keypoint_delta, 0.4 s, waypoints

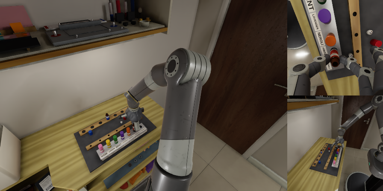R -64 742 562, -3 100 5, -39 -6 92, 18, tips 0 -23 175, 30 96 176, 0 19 177, -30 94 176. Base. Camera 841, 0 64 76, 100 0 0

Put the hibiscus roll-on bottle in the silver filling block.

R499521500496498515507500488t500508498i500500500m500487496r500500500 B501500499
